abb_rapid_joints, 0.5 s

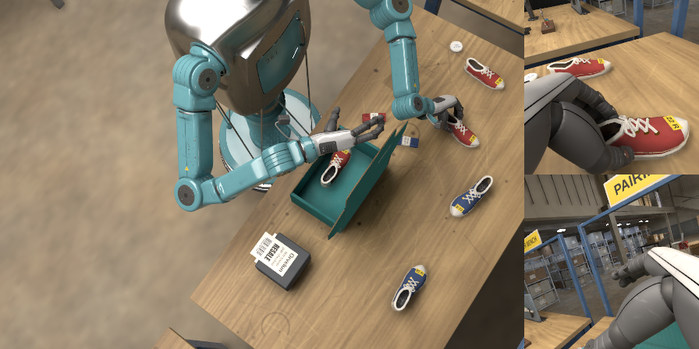R joints 37 48 -17 128 -96 41 -130, 451 -101 1176, -3 94 -35, 93 15 34, 96, tips 15 -12 123, 21 106 124, 4 106 125. L joints 66 11 -80 62 15 -93 155, 632 174 831, 54 -1 -84, -2 -100 0, 27, tips 15 -23 124, 21 -64 125, 5 -67 125. Torso joints 308. Base. Camera 704 -594 2398, -28 19 -94, 80 59 -12
T_ROB_R: MoveAbsJ [36.7,48.4,-16.6,127.9,-96.0,40.6,-130.4], vmax, fine, tool0;
T_ROB_R: g_MoveTo 96.0;
T_ROB_R: Set_thumb [15.0,-12.0,123.1];
T_ROB_R: Set_index [21.2,105.6,124.2];
T_ROB_R: Set_middle [4.0,106.3,125.3];
T_ROB_L: MoveAbsJ [66.0,10.8,-80.5,62.5,15.4,-93.3,155.2], vmax, fine, tool0;
T_ROB_L: g_MoveTo 27.2;
T_ROB_L: Set_thumb [15.2,-23.3,123.9];
T_ROB_L: Set_index [21.0,-63.8,125.1];
T_ROB_L: Set_middle [4.5,-67.2,124.9];
Set_torso [308.2];
Set_base [0.0,0.0,0.0];

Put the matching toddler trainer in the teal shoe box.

T_ROB_R: MoveAbsJ [36.7,48.4,-16.6,127.9,-96.1,40.6,-130.4], vmax, fine, tool0;
T_ROB_L: MoveAbsJ [70.5,21.4,-80.5,83.5,19.5,-100.7,151.9], vmax, fine, tool0;
T_ROB_L: g_MoveTo 8.2;
T_ROB_L: Set_thumb [17.3,-47.7,116.9];
T_ROB_L: Set_index [20.0,-47.2,119.9];
T_ROB_L: Set_middle [4.6,-57.3,121.3];
